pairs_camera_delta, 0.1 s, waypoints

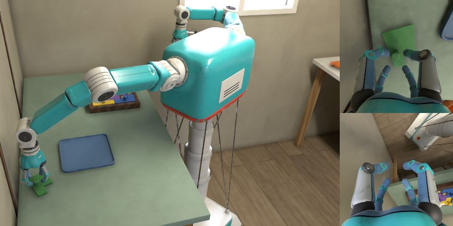R 51 -362 2036, -6 84 54, -72 34 -60, 44, tips 0 -29 123, 28 0 123, 0 29 123, -29 0 123. L -489 238 1299, -6 83 55, 35 -50 80, 44, tips 0 29 123, 28 0 123, 0 -28 123, -28 0 123. Base. Camera 993, 6 -83 -55

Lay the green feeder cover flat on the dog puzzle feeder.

R: position x=+0 y=+0 z=+0 rotation rx=+0.2 ry=+0.1 rz=-0.3 thumb thumb_x=+0 thumb_y=+0 thumb_z=+0 index index_x=-1 index_y=+0 index_z=+0 middle middle_x=+0 middle_y=-1 middle_z=+0 ring ring_x=+0 ring_y=+0 ring_z=+0 | L: position x=+0 y=+1 z=+3 rotation rx=-0.1 ry=+0.0 rz=+0.0 grip=-1 thumb thumb_x=+0 thumb_y=-1 thumb_z=+0 index index_x=+0 index_y=+0 index_z=+0 middle middle_x=+0 middle_y=+0 middle_z=+0 ring ring_x=+1 ring_y=+0 ring_z=+0 | base forward=+0 left=+0 turn_left=+0.0
